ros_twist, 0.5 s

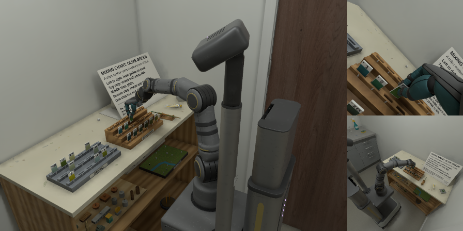R 539 -130 907, 12 0 -99, 99 -1 12, 0, tips 12 36 104, 18 43 106, 4 46 105. Base. Camera -280 794 1535, 47 -75 -46, -86 -51 -3

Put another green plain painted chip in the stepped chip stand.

twist: {linear: {x: -0.002, y: -0.001, z: -0.031}, angular: {x: 0.00, y: -0.02, z: -0.19}}
gripper: {position: 0.000}
thumb: {thumb_x: 0.000, thumb_y: 0.000, thumb_z: 0.000}
index: {index_x: 0.000, index_y: 0.000, index_z: 0.000}
middle: {middle_x: 0.000, middle_y: 0.000, middle_z: 0.000}
cmd_vel: {linear: {x: 0.000, y: 0.000}, angular: {z: 0.000}}
